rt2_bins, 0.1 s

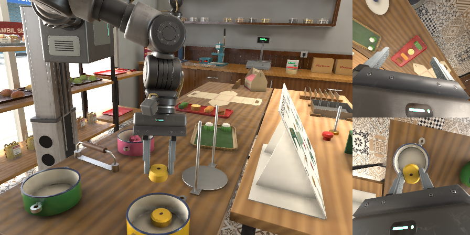R 452 -645 152, 1 -29 -96, -100 -7 1, 40. L 430 260 375, 0 -1 -100, -26 97 -1, 110. Camera 505 -1145 436, -4 95 -31, 100 5 3

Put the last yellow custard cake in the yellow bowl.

0 127 118 118 128 128 120 162 128 128 128 128 128 128 0
